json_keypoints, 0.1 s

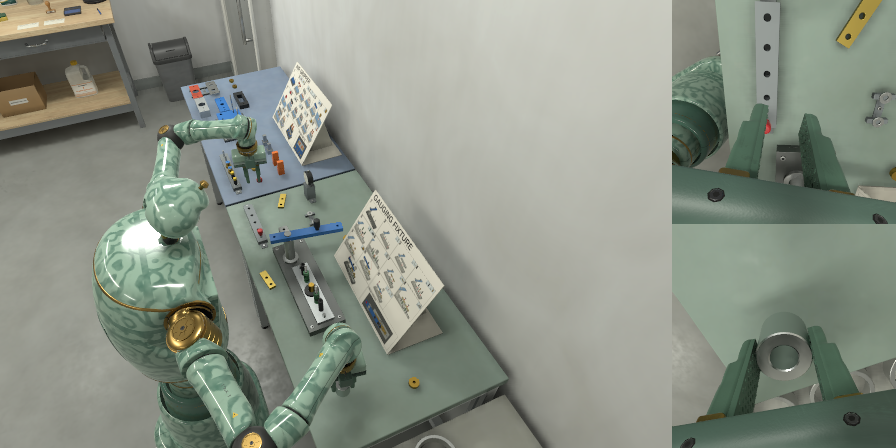R 392 -401 103, 0 -1 -100, 98 -18 0, 39. L 385 377 211, 0 -1 -100, 98 -18 0, 27. Base. Camera 182 -898 1252, 26 65 -71, 92 -39 -2
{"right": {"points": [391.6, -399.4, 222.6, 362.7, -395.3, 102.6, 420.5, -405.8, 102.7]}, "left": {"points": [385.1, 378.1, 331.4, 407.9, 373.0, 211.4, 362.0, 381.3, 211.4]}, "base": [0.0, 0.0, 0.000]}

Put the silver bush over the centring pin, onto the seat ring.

{"right": {"points": [399.0, -344.9, 237.6, 375.3, -341.1, 117.6, 423.2, -349.7, 117.7]}, "left": {"points": [384.7, 378.3, 331.6, 407.6, 373.1, 211.6, 361.6, 381.4, 211.6]}, "base": [-0.2, 0.2, 0.000]}
